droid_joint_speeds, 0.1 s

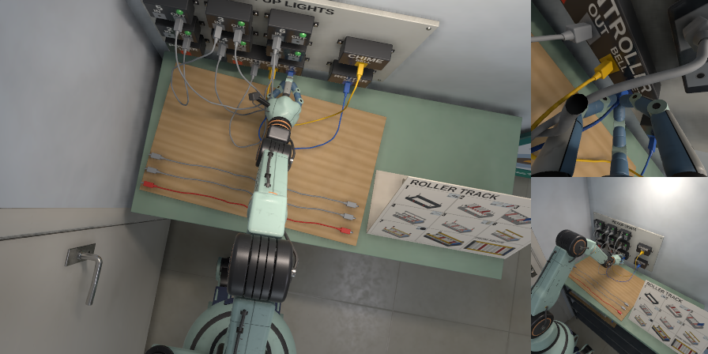R joints -1 34 104 7 -27 53, 694 -1 979, 87 -4 -48, 22 -86 47, 7, tips 0 -13 146, 7 5 145, -10 6 147. Torso joints 270. Base. Camera 347 27 2015, 8 -1 -100, 17 -98 2

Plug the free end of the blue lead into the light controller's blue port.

[-0.01, -0.12, 0.17, 0.00, -0.05, 0.00, 0.89, 0.000, -0.025, 0.000, 0.024, 0.013, 0.000, -0.022, 0.012, 0.001, 0.000, 0.000, 0.000, 0.00]
